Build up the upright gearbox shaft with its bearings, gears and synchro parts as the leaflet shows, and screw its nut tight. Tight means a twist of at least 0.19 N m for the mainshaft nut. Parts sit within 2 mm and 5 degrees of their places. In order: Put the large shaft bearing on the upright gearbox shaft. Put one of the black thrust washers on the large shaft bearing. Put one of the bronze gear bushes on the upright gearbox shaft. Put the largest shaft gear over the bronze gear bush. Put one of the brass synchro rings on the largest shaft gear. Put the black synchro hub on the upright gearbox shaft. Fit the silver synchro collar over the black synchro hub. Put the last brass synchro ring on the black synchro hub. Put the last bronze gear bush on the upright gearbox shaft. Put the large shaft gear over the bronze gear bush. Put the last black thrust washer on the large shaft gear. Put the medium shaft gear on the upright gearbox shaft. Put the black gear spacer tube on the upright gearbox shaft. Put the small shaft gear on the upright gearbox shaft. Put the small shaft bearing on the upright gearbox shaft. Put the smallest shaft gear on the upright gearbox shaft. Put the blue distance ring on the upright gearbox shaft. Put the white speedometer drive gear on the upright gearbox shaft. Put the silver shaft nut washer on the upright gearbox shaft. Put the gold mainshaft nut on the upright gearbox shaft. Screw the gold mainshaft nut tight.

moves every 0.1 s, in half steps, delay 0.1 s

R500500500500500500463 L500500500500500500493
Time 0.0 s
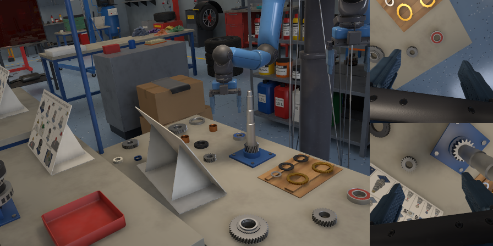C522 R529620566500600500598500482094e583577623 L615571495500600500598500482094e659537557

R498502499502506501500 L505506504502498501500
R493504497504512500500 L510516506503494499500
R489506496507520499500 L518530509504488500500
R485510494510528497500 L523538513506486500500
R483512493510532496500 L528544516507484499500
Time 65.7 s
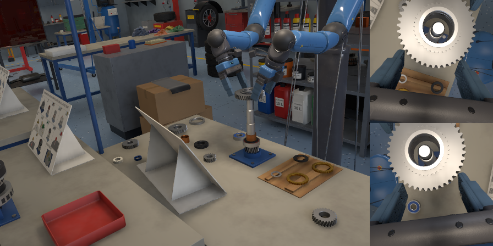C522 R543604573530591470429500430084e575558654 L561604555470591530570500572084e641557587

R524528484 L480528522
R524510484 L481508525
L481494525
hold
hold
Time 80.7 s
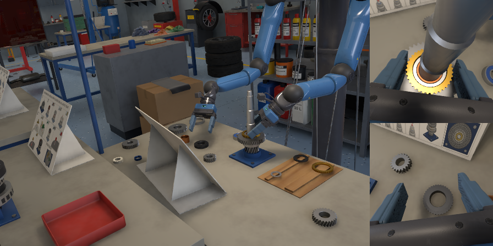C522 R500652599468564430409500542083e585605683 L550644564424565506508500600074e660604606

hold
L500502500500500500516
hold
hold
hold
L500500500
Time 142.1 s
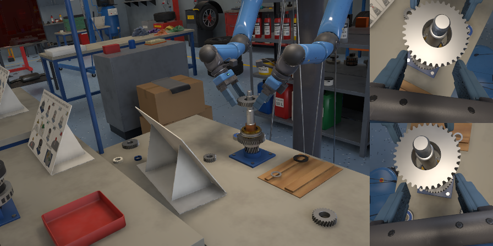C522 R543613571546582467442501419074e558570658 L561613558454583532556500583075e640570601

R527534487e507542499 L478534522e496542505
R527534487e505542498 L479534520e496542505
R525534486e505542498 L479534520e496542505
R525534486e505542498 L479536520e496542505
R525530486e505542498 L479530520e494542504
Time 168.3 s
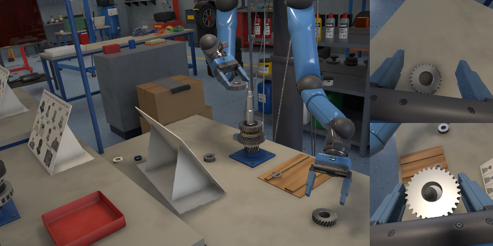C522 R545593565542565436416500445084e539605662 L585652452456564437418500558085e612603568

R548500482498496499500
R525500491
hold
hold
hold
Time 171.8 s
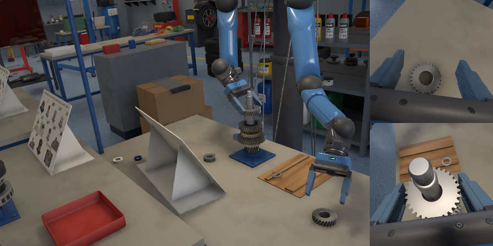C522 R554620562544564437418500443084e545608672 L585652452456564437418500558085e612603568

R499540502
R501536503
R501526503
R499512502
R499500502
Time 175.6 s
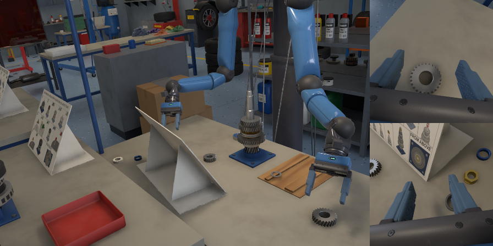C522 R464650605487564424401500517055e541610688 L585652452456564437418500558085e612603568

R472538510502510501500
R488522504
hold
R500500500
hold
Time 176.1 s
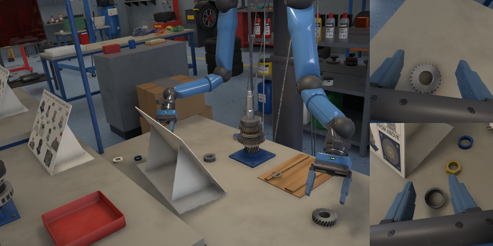C522 R456658607481564426403500525055e538610687 L585652452456564437418500558085e612603568

R500502500
R500518500
R500534500
R500538500
R500534500
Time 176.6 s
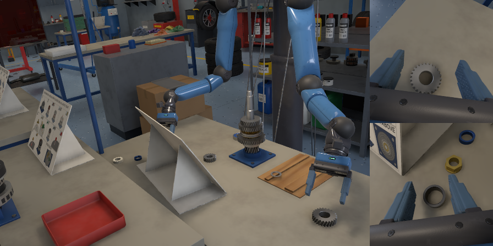C522 R456663607481565426403500525055e537610687 L585652452456564437418500558085e612603568

R499526502
R499520502
R500510500
hold
hold
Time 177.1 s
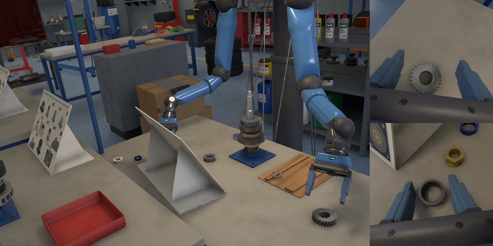C522 R456669607481564426403500525055e536610686 L585652452456564437418500558085e612603568

R502500501500500500472
hold
hold
hold
hold
hold
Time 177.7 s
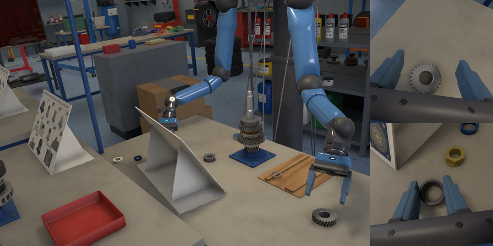C522 R456669607481564426403500525039e536610686 L585652452456564437418500558085e612603568

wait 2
R500484500
R500468500
R503458499
R508452497
R520440488500498500500
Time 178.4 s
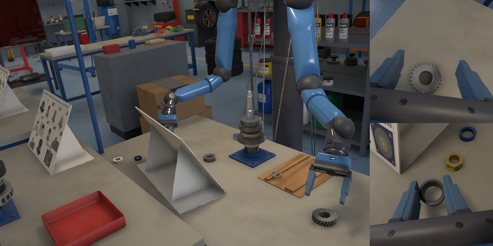C522 R456663607481565426403500525039e537610687 L585652452456564437418500558085e612603568

R535430482500494500500
R549424474500492500500
R555422470498492499500
R562424469498488499500
R567426466498484499500
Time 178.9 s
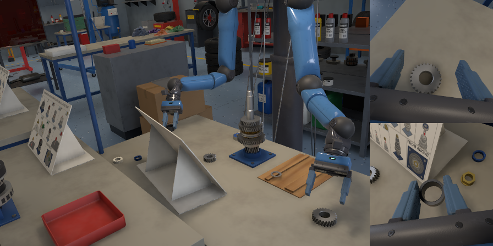C522 R467644601484565425402500521039e543611689 L585652452456564437418500558085e612603568

R571432462500480500500
R576438461500476500500
R578442460498472499500
R581444459498470499500
R583446458500470500500
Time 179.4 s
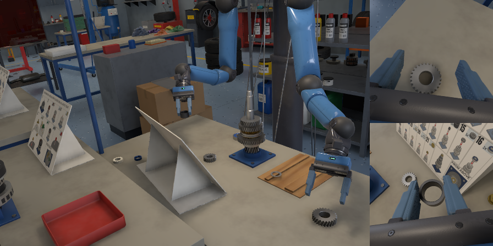C522 R487625591499564424400500501039e544611688 L585652452456564437418500558085e612603568

R585448459500470500500
R586448461498470499500
R586448463499472497500
R586448463501474498500
R586448463500474500500
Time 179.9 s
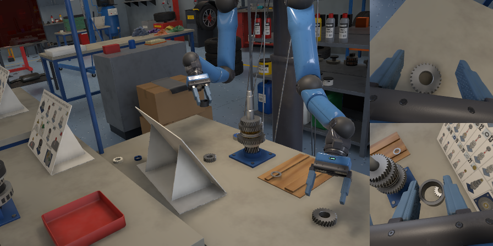C522 R510611580519564426403500474039e541610681 L585652452456564437418500558085e612603568

R587448466498476499500
R586448468498480499500
R586450468500480500500
R589454466500482500500
R587466466501484498500
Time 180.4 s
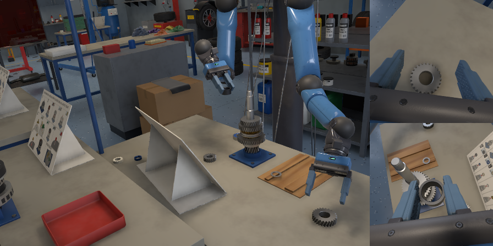C522 R534597570534565432411500455039e539607669 L585652452456564437418500558085e612603568

R579478469499486497500
R562492475498492499500
R541502484
R520502493500498500500
hold
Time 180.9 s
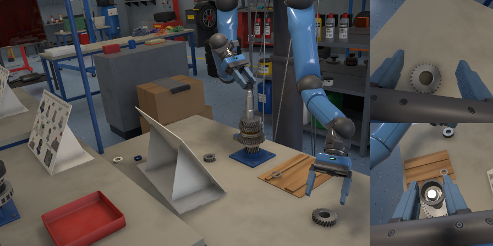C522 R553592562541564435416500446039e542605661 L585652452456564437418500558085e612603568

hold
hold
hold
hold
R500506500
R500516500
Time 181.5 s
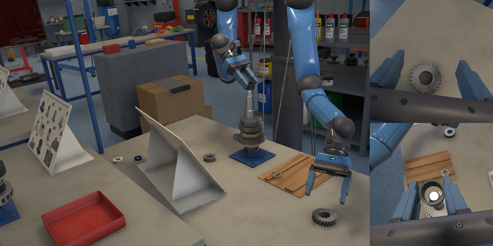C522 R554593562542564436416500446039e543604661 L585652452456564437418500558085e612603568

R500530500
R500542500
R501558503
R501566503
R499556502
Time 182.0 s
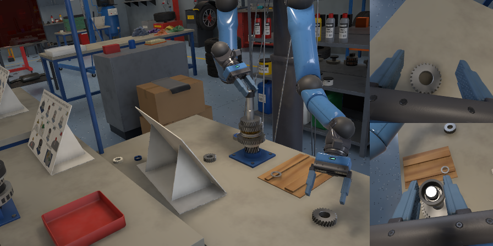C522 R554603562542564436416500446039e544606666 L585652452456564437418500558085e612603568

R500538500
R500518500
hold
hold
R499506502
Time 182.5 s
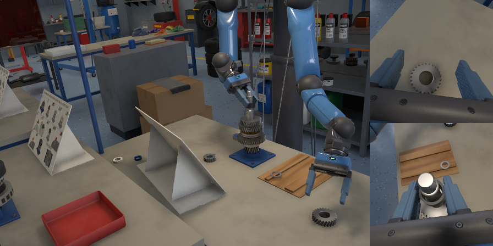C522 R554612562542564436416500446039e545608670 L585652452456564437418500558085e612603568

R499514502
R499518502
R500520500
R500530500
R500540500
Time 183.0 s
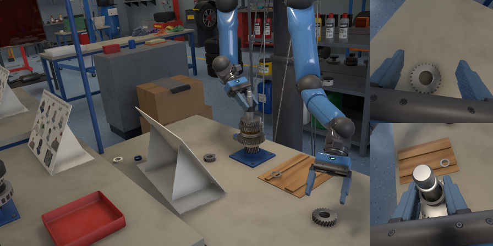C522 R554617562542564436416500446039e545608672 L585652452456564437418500558085e612603568

R500538500
R499530502
R499518502
hold
hold
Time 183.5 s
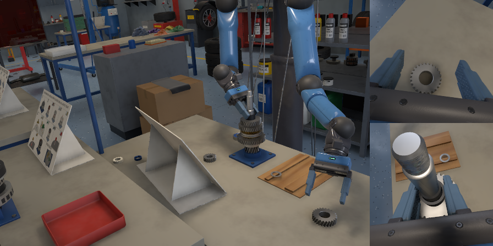C522 R554625562542564436416500446039e546609675 L585652452456564437418500558085e612603568

R500500500500500500516
hold
hold
hold
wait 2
R494490510 L500500500
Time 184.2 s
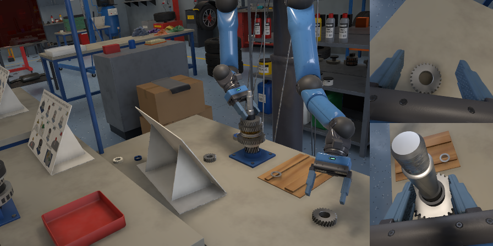C522 R554625562542564436416500446055e546609675 L585652452456564437418500558085e612603568

R484482524 L502504501
R478476534 L502504501
R471474540500502500516 L501504503
R454480546500504500500
R439490551500508500500 L502504501
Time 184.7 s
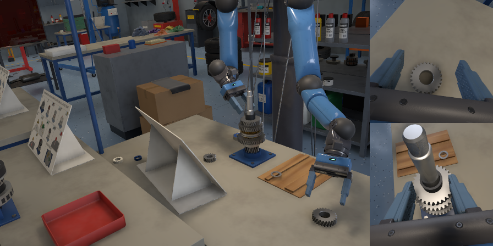C522 R549620569541564435416500446055e545610679 L585653452456564437418500558085e612603568

R424500550500512500500 L500504500
R414508548500516500500 L500504500500498500500
R410512548500518500500 L500504500
R409518545500518500500 L500506500
R408520543500520500500 L500506500
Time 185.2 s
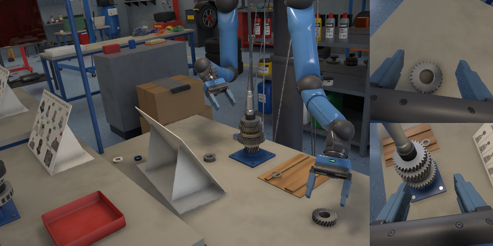C522 R528620583533564431410500457071e547611688 L585654452456564437418500557085e612603568

R405524540502524501500 L500506500
R404528537502526501500 L500506500
R404530535500528500500 L500506500
R404530535500530500500 L500506500
R404532535502532501500 L500506500
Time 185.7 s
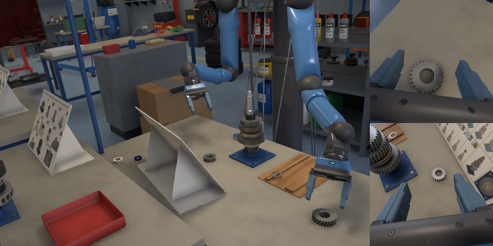C522 R502627594517564425402500478071e548611691 L585656452456564437418500557085e612603568

R404532537501532503500 L500506500
R404532537499534502500 L500506500
R402532536500534500500 L500504500
R404532537502534501500 L500502500
R408532537502532501500 L500504500
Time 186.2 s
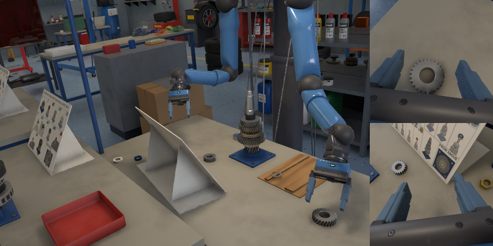C522 R476635605494564423400501508071e546611691 L585658452456564437418500557085e612602567

R416528533500530500500
R434520525501524503500 L502504501
R456514519501516503500
R478508511500510500500
L500500500
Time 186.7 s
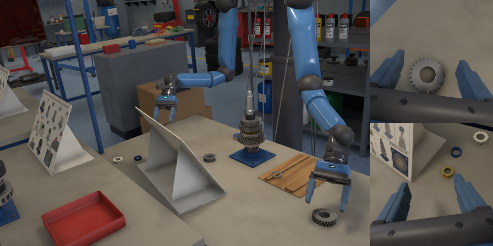C522 R456642613476564427405500531071e542611690 L585659452456564437418500557085e612602567

R500500500
hold
L500502500
L500518500
L502532501
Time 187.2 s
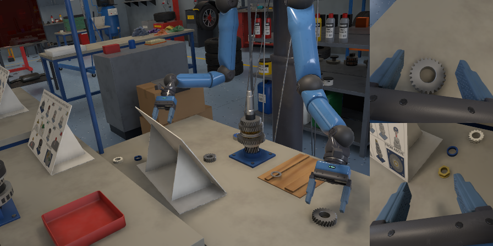C522 R455642614475564428406500533071e542611690 L585660452456564437418500557085e612602567

L501536503
L499532502
L500526500
L500518500
L502510501
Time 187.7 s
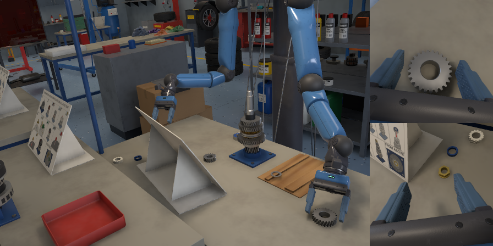C522 R455642614475564428406500533071e542611690 L585668452456564437418500557085e612601564

hold
hold
L500500500500500500472
hold
hold
hold
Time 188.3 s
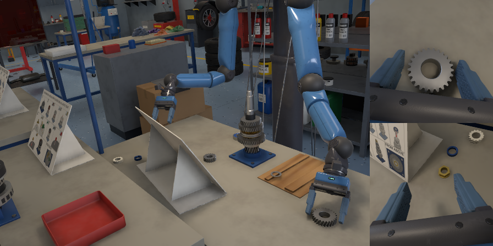C522 R455642614475564428406500533071e542611690 L586669452456564437418500557076e612600563

hold
hold
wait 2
L500482500
L499466502
L497454503
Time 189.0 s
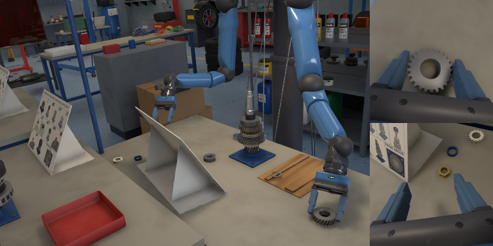C522 R455642613475564428406500533071e542611690 L586667452457564437418500557070e612601564

L494450509500502500500
L482444523500508500500
L469440539499512502500
L457434554499516502500
L451430564500520500500
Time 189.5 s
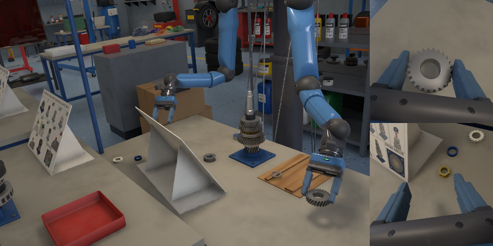C522 R455642613475564428406500533071e542611690 L581653459453565440422500562070e612604572

L447428567500522500500
L444430570499522502500
L443434572499522502500
L443438574499524502500
L440442575499524502500
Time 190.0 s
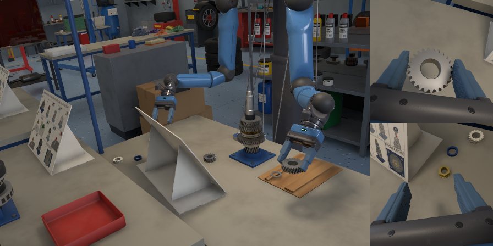C522 R455642613475564428406500533071e542611690 L566634479442565451435500576070e610608585

L438446579499524502500
L437450583499524502500
L437452583500524500500
L436458584500524500500
L434460586499524502500
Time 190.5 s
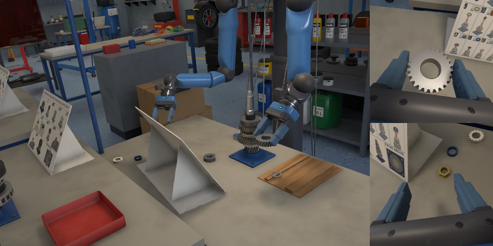C522 R455642614475564428406500533071e542611690 L550621501433565464454500589070e610610593

L436462586501524503500
L436464586501524503500
L436464586499524502500
L435462588500524500500
L437462589502524501500
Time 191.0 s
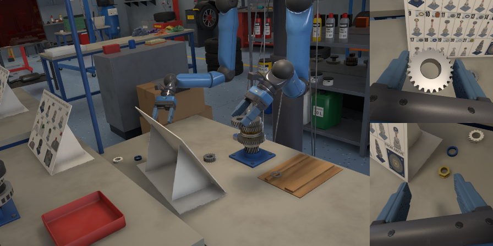C522 R455642613475564428406500533071e542611690 L533611525427565480474500596070e609611599

L437462587501526503500
L438460585499526502500
L440460586499526502500
L439460588501526503500
L439458588502526501500
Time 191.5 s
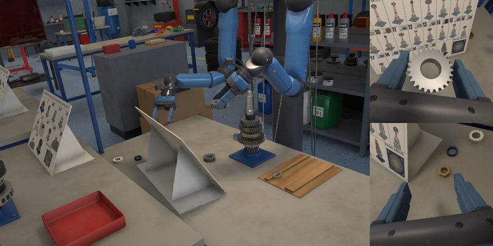C522 R455642614475564428406500533071e542611690 L516602549424565497496500600070e606610598

L439458588500526500500
L439458588499526502500
L439458588501528503500
L442458587502528501500
L443458583500526500500
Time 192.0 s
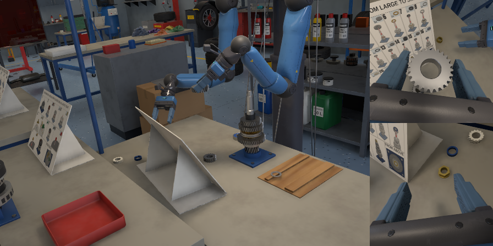C522 R455642614475564428406500533071e542611690 L500591573425565516521500598070e595608594

L448460576499524502500
L461470560501518503500
L472478543502512501500
L487486523
L498492506499502502500
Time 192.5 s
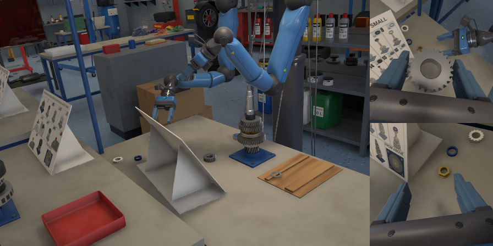C522 R455642614475564428406500533071e542611690 L489583589429565528537499593070e582604593

hold
hold
hold
B498499507
B496497519
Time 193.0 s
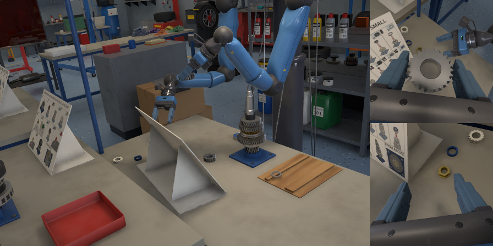C522 R455642613475564428406500533071e542611690 L489583589429564528537500593070e581604593

B493495532
B490493544
B488491554
B487489562
B485489568
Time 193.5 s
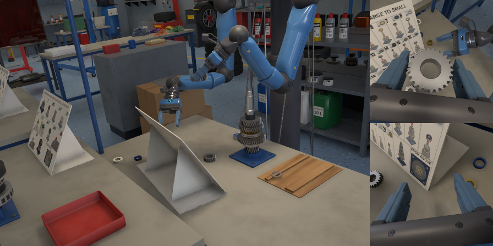C522 R467642597487564424402500517071e540611687 L504583579425564516521500598070e592604597

L499498502 B484488572
B485488573
B486488571
B486489567
B487490561
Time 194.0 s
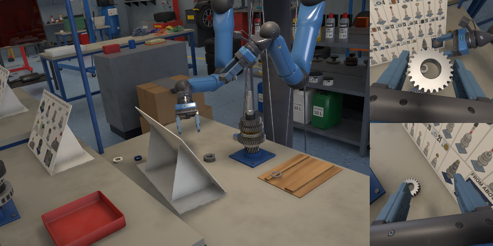C522 R491642574508564424400500490071e538610681 L532583567424564496494500600070e612604608

B489491552
B491493540
B494496528
B497498515
hold
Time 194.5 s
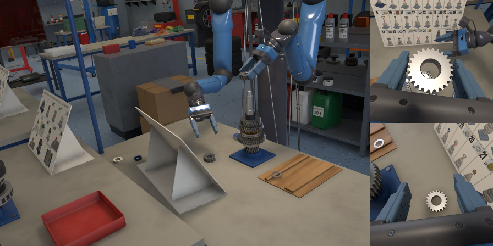C522 R507642565519564426403500475071e537611677 L549583564425564484479500598070e623604618

hold
hold
hold
hold
hold
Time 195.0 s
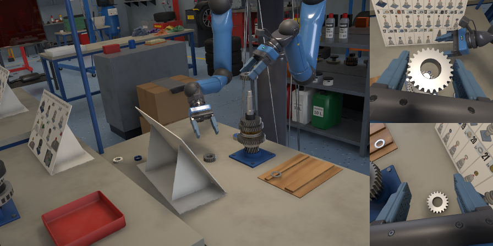C522 R508642564520564426403500474071e537611677 L549583564425564483478500598070e623604619

hold
hold
L522496504500498500500
L542496508500496500500
L546504510
L538514507
